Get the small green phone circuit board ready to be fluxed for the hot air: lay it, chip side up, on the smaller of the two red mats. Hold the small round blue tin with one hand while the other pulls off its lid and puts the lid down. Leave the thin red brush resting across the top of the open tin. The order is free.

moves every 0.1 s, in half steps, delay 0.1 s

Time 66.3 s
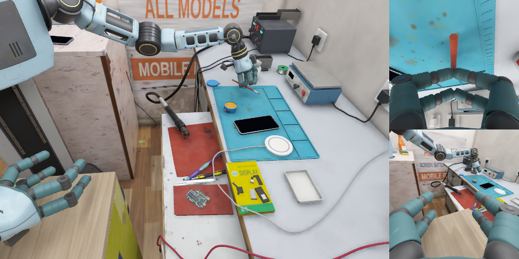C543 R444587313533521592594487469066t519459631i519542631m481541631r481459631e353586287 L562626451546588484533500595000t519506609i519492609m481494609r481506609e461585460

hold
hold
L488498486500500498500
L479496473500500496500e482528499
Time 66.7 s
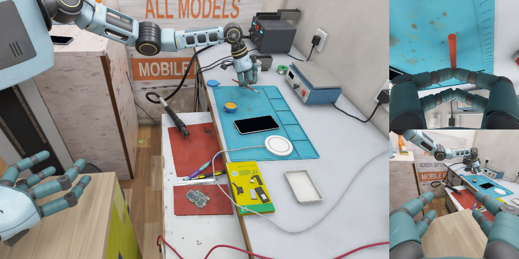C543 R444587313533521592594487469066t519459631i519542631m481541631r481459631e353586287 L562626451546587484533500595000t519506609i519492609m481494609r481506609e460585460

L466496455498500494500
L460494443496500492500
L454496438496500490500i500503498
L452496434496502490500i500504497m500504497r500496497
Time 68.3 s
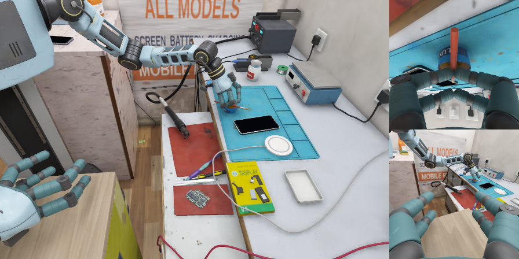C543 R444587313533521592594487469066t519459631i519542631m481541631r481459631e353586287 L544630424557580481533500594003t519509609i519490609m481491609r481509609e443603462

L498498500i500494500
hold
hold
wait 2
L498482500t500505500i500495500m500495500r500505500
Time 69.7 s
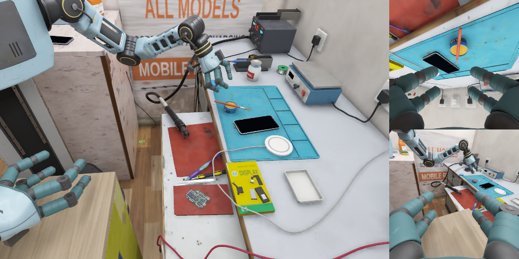C543 R444587313533521592594487469066t519459631i519542631m481541631r481459631e353586287 L529609425556580481533500595044t519530614i519470614m481470614r481530614e440602468

L410440509502500504500e481486537
L430452506e492472544
L450464504e497468542
L470480501500502504500e499478526
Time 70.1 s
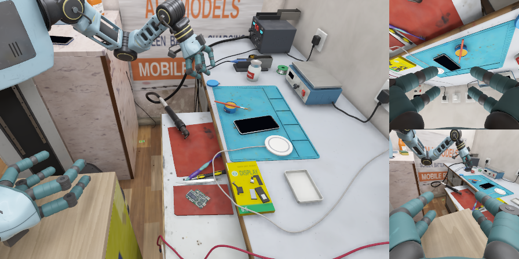C543 R444587313533521592594487469066t519459631i519542631m481541631r481459631e354586287 L514599426555581482532499595044t519530614i519470614m481470614r481530614e435600474

hold
hold
hold
hold
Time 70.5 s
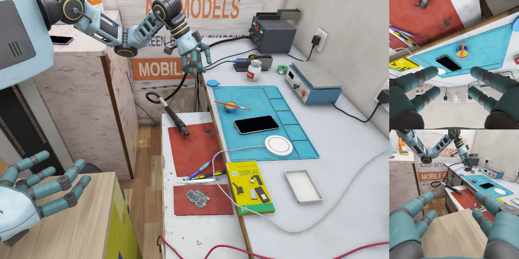C543 R444587313533521592594487469066t519459631i519542631m481541631r481459631e354586287 L511597427554582481533500594044t519530614i519470614m481470614r481530614e435597478

hold
hold
hold
hold
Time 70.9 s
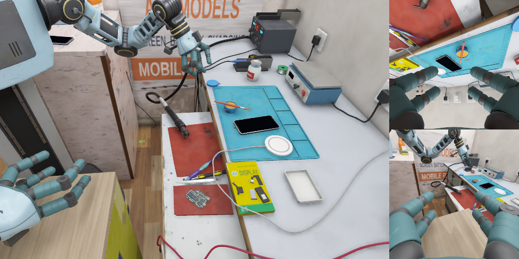C543 R444587313533521592594487469066t519459631i519542631m481541631r481459631e353586287 L511597427554582481533500594044t519530614i519470614m481470614r481530614e435597478

hold
hold
hold
hold
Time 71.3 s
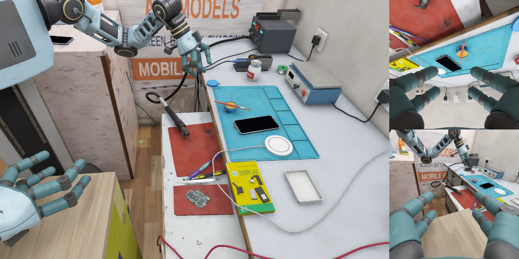C543 R444587313533521592594487469066t519459631i519542631m481541631r481459631e353586287 L511597427554582481533500594044t519530614i519470614m481470614r481530614e435597478

done
